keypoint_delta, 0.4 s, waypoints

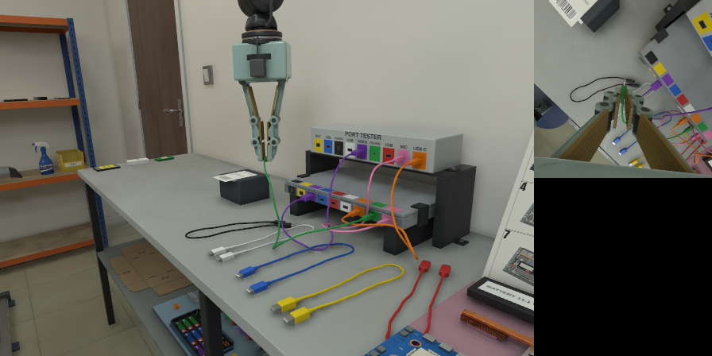R -8 153 858, 0 100 0, 98 1 -20, 9. Camera 343, -1 25 97, 100 4 0

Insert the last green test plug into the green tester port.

R601466465510500509493500492
